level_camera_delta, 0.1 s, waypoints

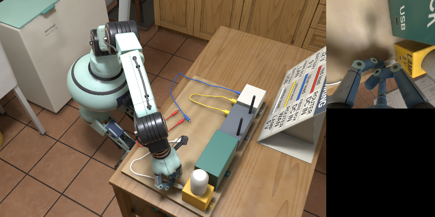R 2 919 477, 21 97 -12, 24 -17 -96, 8, tips 0 1 137, -18 -10 95, -10 11 137. Base. Camera 1825, -2 76 65, 100 3 0

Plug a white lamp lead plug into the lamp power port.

R507498499499501500501t500510491i500500500m505491496 B499500500
